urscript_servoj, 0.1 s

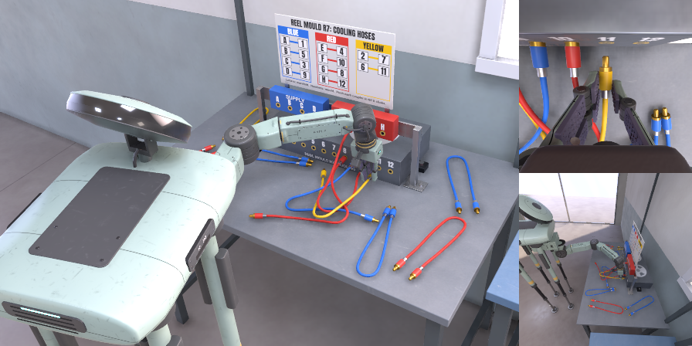R joints -2 98 90 71 -88 -86 -53, 788 -364 62, 19 -6 -98, -29 -96 0, 16. Torso joints 614. Base. Camera -674 -620 1210, 73 32 -60, 32 -94 -11
servoj([-0.0283, 1.7043, 1.5640, 1.2417, -1.5337, -1.5005, -0.9201])
rq_move(220)
set_torso([0.614])
set_base([0.000, 0.000, 0.0000])

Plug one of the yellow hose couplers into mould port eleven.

servoj([-0.0161, 1.7032, 1.5633, 1.2136, -1.5324, -1.5018, -0.9046])
rq_move(254)
